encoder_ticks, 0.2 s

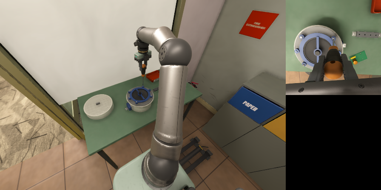R joints 41 32 29 74 -16 77 -20, 576 -226 300, 0 0 -100, 14 -99 0, 31. Torso joints 512. Base. Camera 1 110 723, 59 -34 -73, -50 -86 0
2516,2417,2380,2888,1870,2930,1815,31,512,0,0,2048

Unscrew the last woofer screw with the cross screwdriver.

2479,2408,2322,2888,1902,2925,2131,21,512,0,0,2048
